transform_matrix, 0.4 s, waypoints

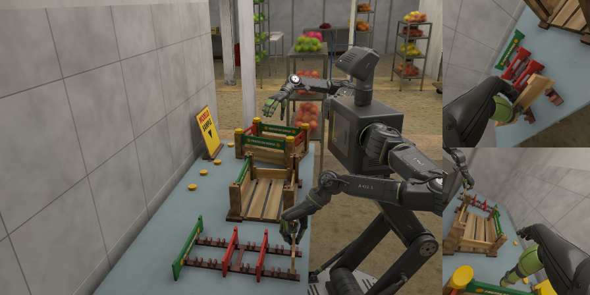R 279 -364 277, 30 28 -91, 67 62 41, 96, tips 15 -12 123, 21 106 124, 4 106 125, -13 107 122, -28 104 102. L 381 363 102, 11 30 -95, -94 33 -1, 4, tips 16 -36 125, 24 -55 125, 7 -55 126, -10 -40 62, -21 -40 56. Base. Camera 618 1231 804, -3 -92 -39, -100 7 -7
right matrix: -0.680 0.670 0.298 0.279 0.733 0.620 0.280 -0.364 0.002 0.409 -0.913 0.277; gripper: 0.096; thumb: 0.015 -0.012 0.123; index: 0.021 0.106 0.124; middle: 0.004 0.106 0.125; ring: -0.013 0.107 0.122; little: -0.028 0.104 0.102
left matrix: -0.308 -0.945 0.113 0.381 -0.895 0.328 0.302 0.363 -0.322 -0.008 -0.947 0.102; gripper: 0.004; thumb: 0.016 -0.036 0.125; index: 0.024 -0.055 0.125; middle: 0.007 -0.055 0.126; ring: -0.010 -0.040 0.062; little: -0.021 -0.040 0.056
base: 0.000 0.000 0.000

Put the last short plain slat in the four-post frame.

right matrix: -0.680 0.670 0.297 0.279 0.733 0.620 0.281 -0.364 0.004 0.409 -0.913 0.277
left matrix: -0.508 -0.843 0.179 0.381 -0.798 0.538 0.270 0.356 -0.324 -0.006 -0.946 0.195; gripper: 0.000; thumb: 0.017 -0.053 0.119; index: 0.022 -0.047 0.122; middle: 0.005 -0.045 0.121; ring: -0.010 -0.041 0.058; little: -0.021 -0.040 0.054
